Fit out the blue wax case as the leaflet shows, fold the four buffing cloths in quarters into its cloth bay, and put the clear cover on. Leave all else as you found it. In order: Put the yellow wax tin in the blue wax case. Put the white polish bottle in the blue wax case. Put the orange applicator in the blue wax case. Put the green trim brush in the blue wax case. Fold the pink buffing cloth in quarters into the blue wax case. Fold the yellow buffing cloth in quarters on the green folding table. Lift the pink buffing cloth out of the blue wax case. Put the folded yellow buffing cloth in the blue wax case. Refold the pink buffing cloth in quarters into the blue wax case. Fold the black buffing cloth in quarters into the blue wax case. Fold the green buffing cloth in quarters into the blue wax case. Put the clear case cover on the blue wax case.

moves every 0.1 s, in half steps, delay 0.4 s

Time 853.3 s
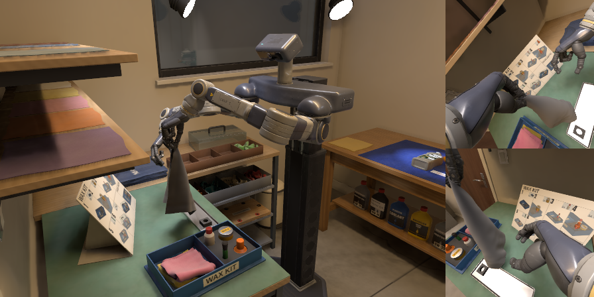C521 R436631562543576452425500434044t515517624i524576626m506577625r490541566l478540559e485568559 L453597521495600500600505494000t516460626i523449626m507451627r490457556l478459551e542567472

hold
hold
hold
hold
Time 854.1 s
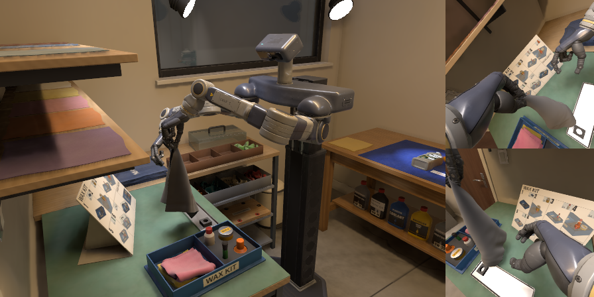C521 R436631562543576452425500434044t515517624i524576626m506577625r490541566l478540559e485568559 L453597521495600500600505494000t516460626i523449626m507451627r490457556l478459551e542567472

hold
hold
hold
hold
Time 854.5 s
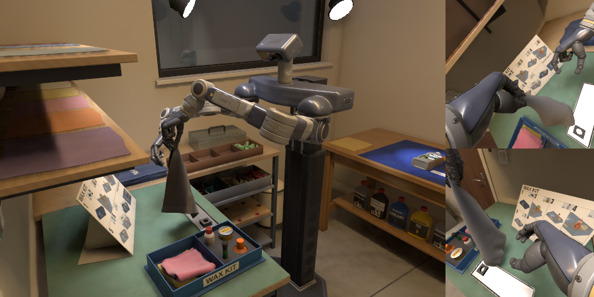C521 R436631562543576452425500434044t515517624i524576626m506577625r490541566l478540559e485568559 L453597521495600500600505494000t516460626i523449626m507451627r490457556l478459551e542567472

hold
hold
hold
hold
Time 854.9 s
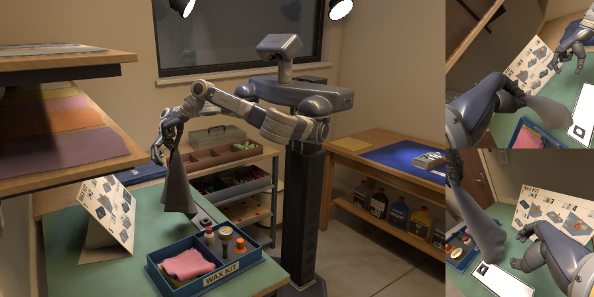C521 R436631562543576452425500434044t515517624i524576626m506577625r490541566l478540559e485568559 L453597521495600500600505494000t516460626i523449626m507451627r490457556l478459551e542567472

hold
hold
hold
hold
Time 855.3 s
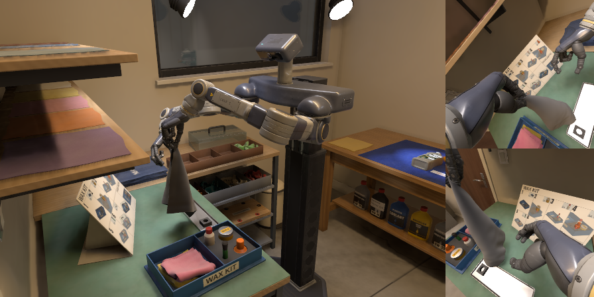C521 R436631562543576452425500434044t515517624i524576626m506577625r490541566l478540559e485568559 L453597521495600500600505494000t516460626i523449626m507451627r490457556l478459551e542567472

hold
hold
hold
hold
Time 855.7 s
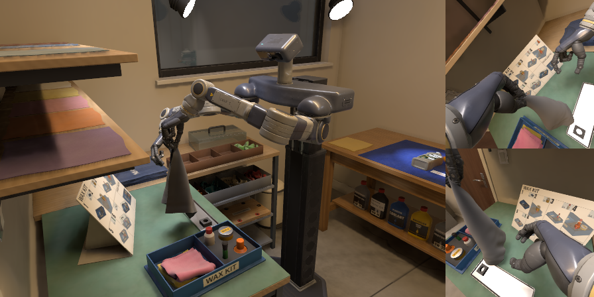C521 R436631562543576452425500434044t515517624i524576626m506577625r490541566l478540559e485568559 L453597521495600500600505494000t516460626i523449626m507451627r490457556l478459551e542567472

hold
hold
hold
hold
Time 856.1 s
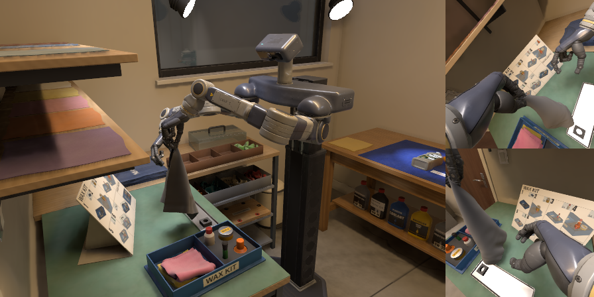C521 R436631562543576452425500434044t515517624i524576626m506577625r490541566l478540559e485568559 L453597521495600500600505494000t516460626i523449626m507451627r490457556l478459551e542567472

hold
hold
hold
hold
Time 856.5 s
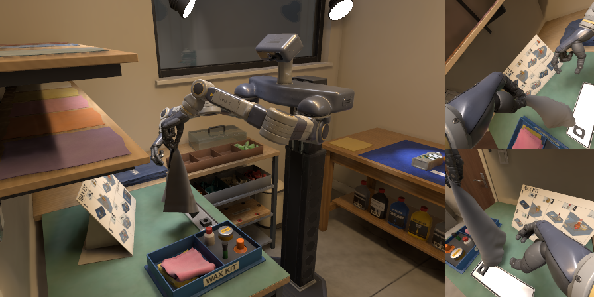C521 R436631562543576452425500434044t515517624i524576626m506577625r490541566l478540559e485568559 L453597521495600500600505494000t516460626i523449626m507451627r490457556l478459551e542567472

hold
hold
hold
hold
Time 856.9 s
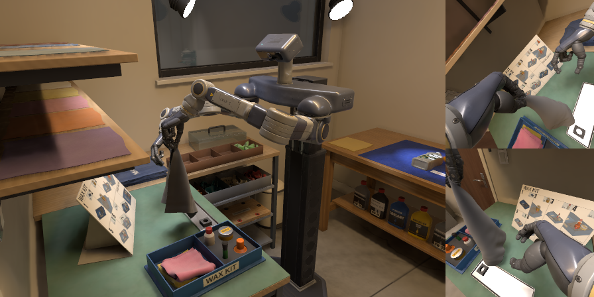C521 R436631562543576452425500434044t515517624i524576626m506577625r490541566l478540559e485568559 L453597521495600500600505494000t516460626i523449626m507451627r490457556l478459551e542567472

hold
hold
hold
hold
hold
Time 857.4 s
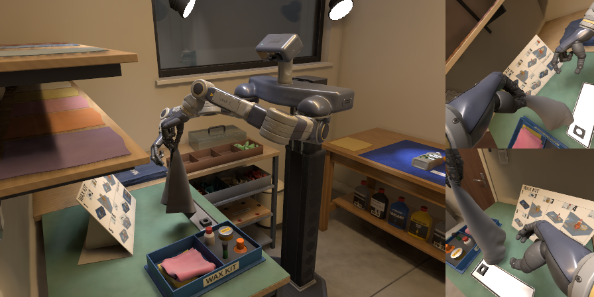C521 R436631562543576452425500434044t515517624i524576626m506577625r490541566l478540559e485568559 L453597521495600500600505494000t516460626i523449626m507451627r490457556l478459551e542567472

hold
hold
hold
hold
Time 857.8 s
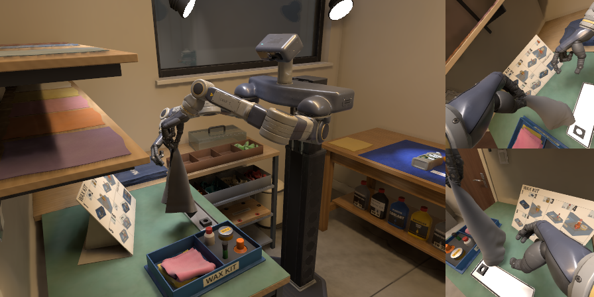C521 R436631562543576452425500434044t515517624i524576626m506577625r490541566l478540559e485568559 L453597521495600500600505494000t516460626i523449626m507451627r490457556l478459551e542567472

hold
hold
hold
hold
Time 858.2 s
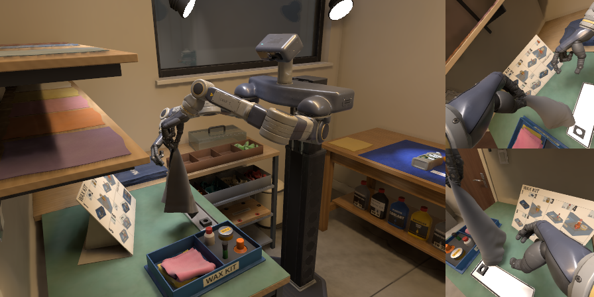C521 R436631562543576452425500434044t515517624i524576626m506577625r490541566l478540559e485568559 L453597521495600500600505494000t516460626i523449626m507451627r490457556l478459551e542567472

hold
L504498501500506502500
L506498501497512504500
L506498501496520507500
L508496502496524507500
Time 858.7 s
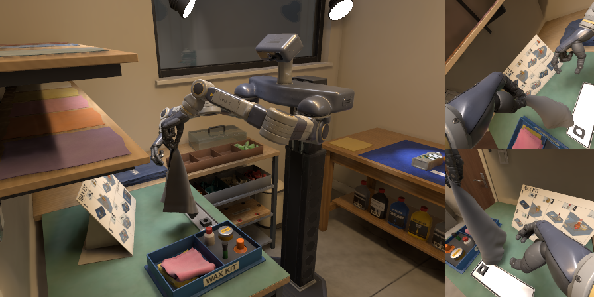C521 R436631562543576452425500434044t515517624i524576626m506577625r490541566l478540559e485568559 L453597521495600500600505494000t516460626i523449626m507451627r490457556l478459551e542567472

L510496502495526507500
L510496502494528509500
L508498502496526509500e511522488
L508498502496526509500e510518490
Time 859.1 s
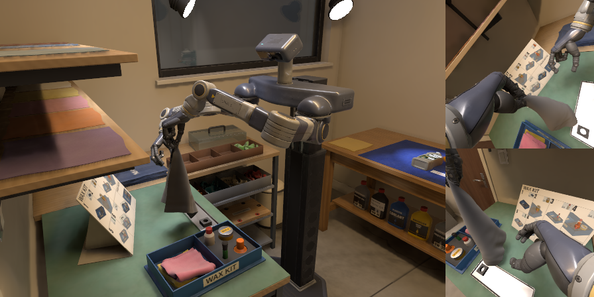C521 R436631562543576452425500434044t515517624i524576626m506577625r490541566l478540559e485568559 L453597521491600499598509480000t516461626i523449626m507451627r490457556l478459551e543570470

L508498502495526507500
L508498502495526507500
L508498502496526509500
L508498502496526509500
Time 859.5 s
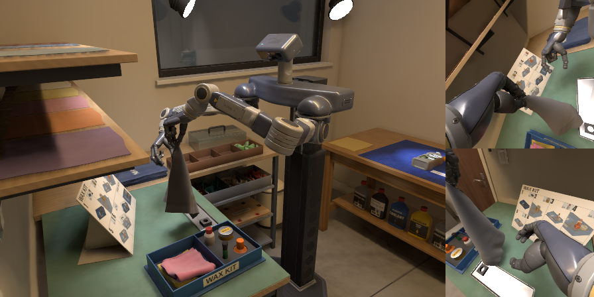C521 R436631562543576452425500434044t515517624i524576626m506577625r490541566l478540559e485568559 L454596521484599498591514461000t516461626i523449626m507451627r490457556l478459551e546574468

L508498500495526507500
L508496502495526507500
L508498502494528509500
L508498502496528509500e500520498
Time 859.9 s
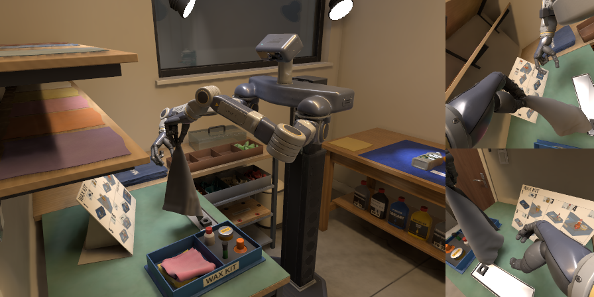C521 R436631562543576452425500434044t515517624i524576626m506577625r490541566l478540559e485568559 L455596522477597498580518443000t515461626i523449626m507451627r490457556l478459551e547579466

L508498502496526507500
L508496502495524507500
L508498502495526507500
L508498502496526507500
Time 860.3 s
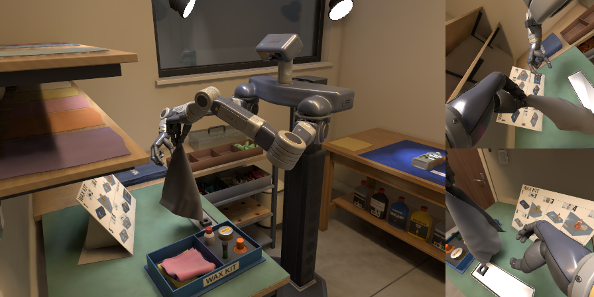C521 R436631562543576452425500434044t515517624i524576626m506577625r490541566l478540559e485568559 L456596522471596499566520427000t516461626i523449626m507451627r490457556l478459551e547584466

L508498500496526509500
L508498500494526509500
L510498502495528507500
L508496502495526507500
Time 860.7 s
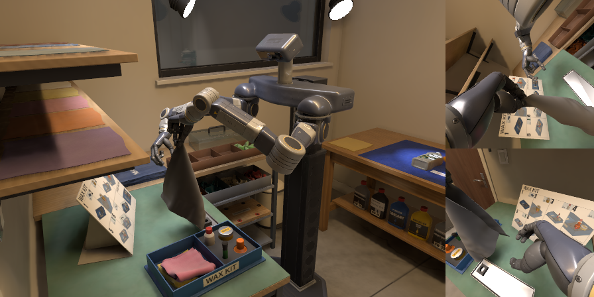C521 R436631562543576452425500434044t515517624i524576626m506577625r490541566l478540559e485568559 L457595522465593503547520414000t516461626i523449626m507451627r490457556l478459551e546588466

L508496502494526509500e495504503
L506498501494526509500
L506498499495526507500
L508498502496526507500
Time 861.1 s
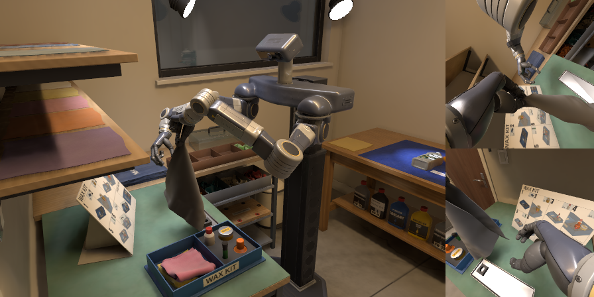C521 R436631562543576452425500434044t515517624i524576626m506577625r490541566l478540559e485568559 L459595521459591507528519406000t516461626i523449626m507451627r490457556l478459551e544591467

L508498502496526507500
L508498502495526507500
L506498499494526509500
L506496499494526509500
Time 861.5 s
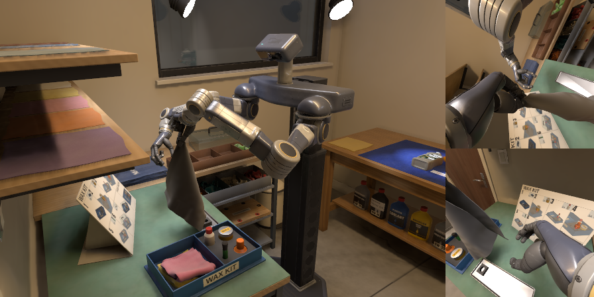C521 R436631562543576452425500434044t515517624i524576626m506577625r490541566l478540559e485568559 L460595521456589511510517402000t516461626i523449626m507451627r490457556l478459551e543592468

L508498502495526507500
L508498502495526507500e488490508
L506498501494526509500
L506496499494526509500
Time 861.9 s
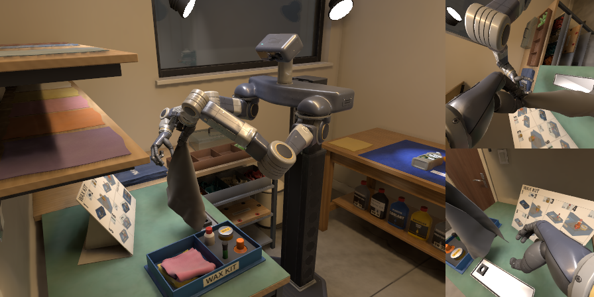C521 R436631562543576452425500434044t515517624i524576626m506577625r490541566l478540559e485568559 L461594521453586518486513402000t516461626i523449626m507451627r490457556l478459551e540593470

L508498500495526507500
L508498500495526507500
L506498501495528507500
L506496501496526509500
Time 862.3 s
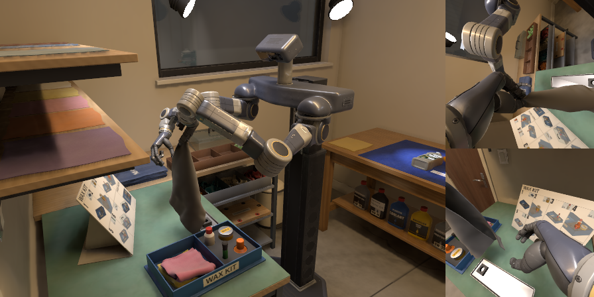C521 R436631562543576452425500434044t515517624i524576626m506577625r490541566l478540559e485568559 L462594521452584524466507406000t516461626i523449626m507451627r490457556l478459551e537591472

L506498501496520507500
L506498501497514504500
hold
hold
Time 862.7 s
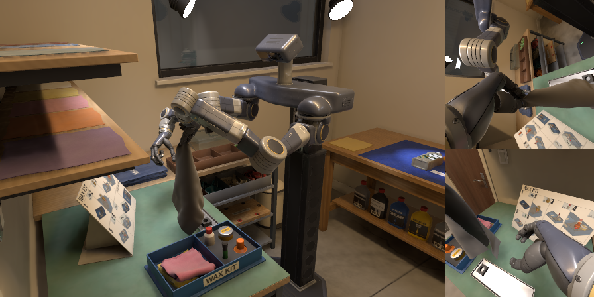C521 R436631562543576452425500434044t515517624i524576626m506577625r490541566l478540559e485568559 L462593522452582530450502413000t516461626i523449626m507451627r490457556l478459551e534590474

L502500500
hold
hold
hold
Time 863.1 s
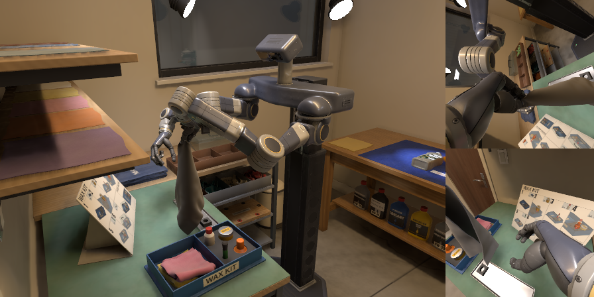C521 R436631562543576452425500434044t515517624i524576626m506577625r490541566l478540559e485568559 L463593522452582532445501417000t516461626i523449626m507451627r490457556l478459551e533589475

hold
hold
hold
hold
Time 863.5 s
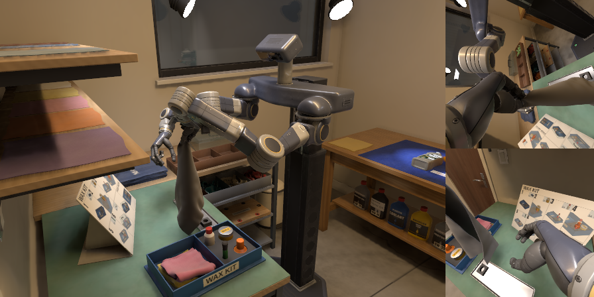C521 R436631562543576452425500434044t515517624i524576626m506577625r490541566l478540559e485568559 L463593521453582532445501417000t516461626i523449626m507451627r490457556l478459551e533589475

hold
hold
hold
hold
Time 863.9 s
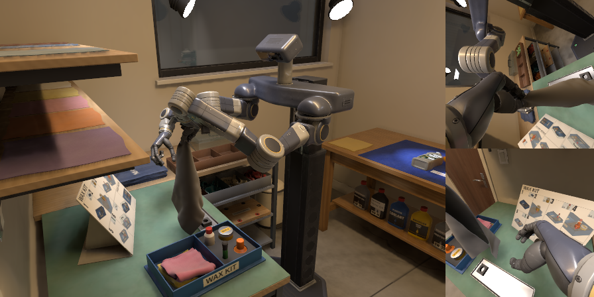C521 R436631562543576452425500434044t515517624i524576626m506577625r490541566l478540559e485568559 L463593521453582532445501417000t516461626i523449626m507451627r490457556l478459551e533589475

hold
hold
hold
hold
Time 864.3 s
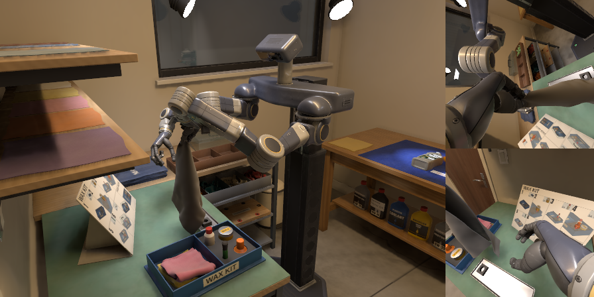C521 R436631562543576452425500434044t515517624i524576626m506577625r490541566l478540559e485568559 L463593521453582532445501417000t516461626i523449626m507451627r490457556l478459551e533589475

hold
hold
hold
hold
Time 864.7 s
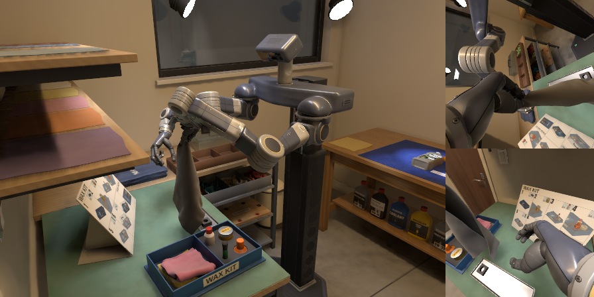C521 R436631562543576452425500434044t515517624i524576626m506577625r490541566l478540559e485568559 L463593521453582532445501417000t516461626i523449626m507451627r490457556l478459551e533589475

hold
hold
hold
hold
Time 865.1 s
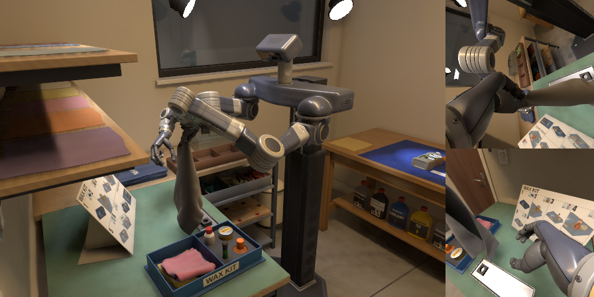C521 R436631562543576452425500434044t515517624i524576626m506577625r490541566l478540559e485568559 L463593521453582532445501417000t516461626i523449626m507451627r490457556l478459551e533589475

hold
hold
hold
hold
